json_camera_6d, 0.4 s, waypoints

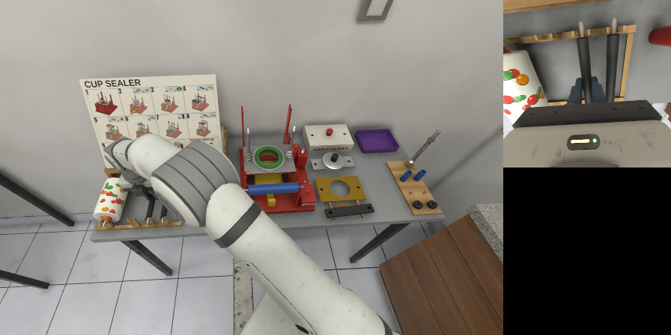R -330 96 772, -1 59 81, 100 -5 4, 17. Base. Head 36 53. Camera 735, 0 -60 -80
{"arm": {"position": [-0.330, 0.096, 0.772], "rotation": [-0.061, -0.804, 0.591, 0.998, -0.045, 0.042], "gripper": 0.017}, "base": [0.000, 0.000, 0.000], "head": [0.633, 0.933]}

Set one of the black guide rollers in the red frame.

{"arm": {"position": [-0.304, 0.053, 0.740], "rotation": [0.066, -0.805, 0.589, 0.998, 0.052, -0.040], "gripper": 0.008}, "base": [0.000, 0.000, 0.000], "head": [0.633, 0.933]}
